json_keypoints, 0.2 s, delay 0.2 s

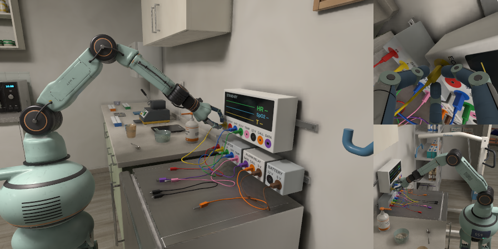R -135 -745 215, -2 -81 -59, -87 -27 40, 22, tips 0 -19 146, 16 9 146, -17 9 146. Base. Camera -1089 -197 483, 90 -36 -24, -37 -93 0
{"arm": {"points": [-133.3, -647.8, 285.0, -117.2, -739.2, 206.2, -153.4, -750.6, 222.9], "thumb": [0.0, -19.1, 146.4], "index": [15.7, 9.0, 146.2], "middle": [-16.5, 9.4, 146.2]}, "base": [0.0, 0.0, 0.000]}

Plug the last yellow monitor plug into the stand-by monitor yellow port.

{"arm": {"points": [-135.0, -628.4, 262.2, -117.6, -731.4, 199.4, -154.0, -740.4, 218.2], "thumb": [0.0, -19.2, 146.4], "index": [16.0, 9.3, 146.3], "middle": [-16.2, 9.3, 146.2]}, "base": [-0.1, 0.0, 0.000]}
